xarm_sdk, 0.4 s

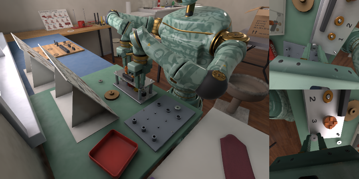R 445 -125 103, 1 0 -100, 95 30 1, 23. L 492 79 105, 0 0 -100, -97 -23 0, 23. Base. Camera 791 510 461, -43 -68 -59, -84 54 -1
right.set_servo_cartesian([445.0, -125.0, 102.6, 179.7, 0.4, 107.6])
right.set_gripper_position(179)
left.set_servo_cartesian([492.2, 79.4, 105.0, -179.8, -0.1, -76.9])
left.set_gripper_position(179)
base.move(0.0, 0.0, 0.0)

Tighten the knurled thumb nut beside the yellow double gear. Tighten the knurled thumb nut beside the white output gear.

right.set_servo_cartesian([446.4, -124.5, 102.1, 179.5, 0.3, 82.2])
right.set_gripper_position(98)
left.set_servo_cartesian([492.7, 79.1, 104.4, -179.5, 0.1, -101.6])
left.set_gripper_position(97)
